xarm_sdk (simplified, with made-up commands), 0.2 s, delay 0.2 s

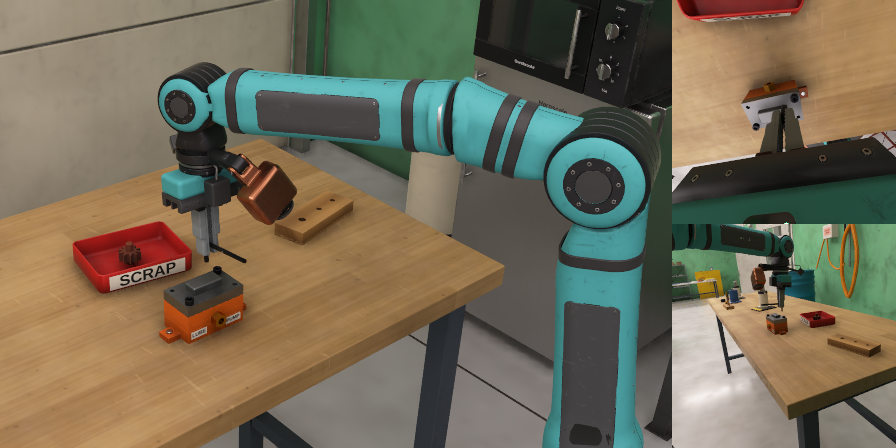R 659 25 118, -10 4 -99, -37 -93 0, 5. Camera 3 1091 850, 34 -81 -48, -90 -42 6
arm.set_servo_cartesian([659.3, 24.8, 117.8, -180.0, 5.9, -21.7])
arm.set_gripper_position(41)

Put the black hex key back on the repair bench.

arm.set_servo_cartesian([645.0, 9.1, 117.4, -180.3, 8.2, -21.7])
arm.set_gripper_position(0)
